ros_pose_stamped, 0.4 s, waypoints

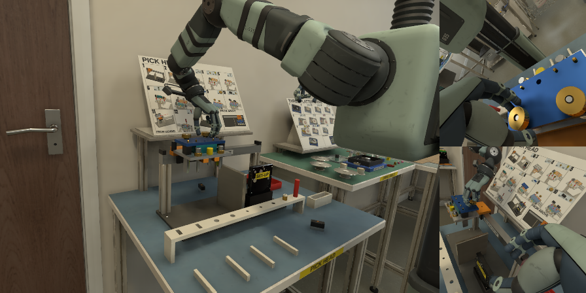R 379 -147 398, -29 50 -82, 87 50 -1, 35, tips 12 15 104, 20 63 105, 5 64 105, -9 34 55. L 479 208 278, -1 1 -100, 90 44 0, 36, tips 13 -16 104, 20 -64 105, 6 -64 105, -9 -34 53. Base. Camera -170 629 401, 79 -58 -21, -58 -81 5
right_pose: {position: {x: 0.3788, y: -0.1473, z: 0.3978}, orientation: {x: -0.478, y: -0.825, z: -0.147, w: 0.264}}
right_gripper: {position: 0.0354}
right_thumb: {thumb_x: 0.0124, thumb_y: 0.0155, thumb_z: 0.1042}
right_index: {index_x: 0.0196, index_y: 0.0631, index_z: 0.1052}
right_middle: {middle_x: 0.0054, middle_y: 0.0639, middle_z: 0.1049}
right_ring: {ring_x: -0.0086, ring_y: 0.0341, ring_z: 0.0551}
left_pose: {position: {x: 0.4790, y: 0.2083, z: 0.2778}, orientation: {x: -0.528, y: -0.849, z: -0.001, w: 0.004}}
left_gripper: {position: 0.0357}
left_thumb: {thumb_x: 0.0126, thumb_y: -0.0156, thumb_z: 0.1042}
left_index: {index_x: 0.0203, index_y: -0.0637, index_z: 0.1053}
left_middle: {middle_x: 0.0056, middle_y: -0.0641, middle_z: 0.1052}
left_ring: {ring_x: -0.0087, ring_y: -0.0338, ring_z: 0.0527}
base: {forward: 0.0000, left: 0.0000, turn_left: 0.000}

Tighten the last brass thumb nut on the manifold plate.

right_pose: {position: {x: 0.3782, y: -0.1485, z: 0.3978}, orientation: {x: -0.477, y: -0.825, z: -0.149, w: 0.262}}
right_gripper: {position: 0.0355}
right_thumb: {thumb_x: 0.0125, thumb_y: 0.0154, thumb_z: 0.1042}
right_index: {index_x: 0.0196, index_y: 0.0632, index_z: 0.1051}
right_middle: {middle_x: 0.0054, middle_y: 0.0643, middle_z: 0.1049}
right_ring: {ring_x: -0.0086, ring_y: 0.0342, ring_z: 0.0544}
left_pose: {position: {x: 0.4786, y: 0.2080, z: 0.2776}, orientation: {x: -0.119, y: -0.993, z: 0.001, w: 0.007}}
left_gripper: {position: 0.0360}
left_thumb: {thumb_x: 0.0128, thumb_y: -0.0153, thumb_z: 0.1043}
left_index: {index_x: 0.0200, index_y: -0.0643, index_z: 0.1053}
left_middle: {middle_x: 0.0056, middle_y: -0.0634, middle_z: 0.1053}
left_ring: {ring_x: -0.0088, ring_y: -0.0337, ring_z: 0.0544}
base: {forward: 0.0004, left: 0.0003, turn_left: 0.000}
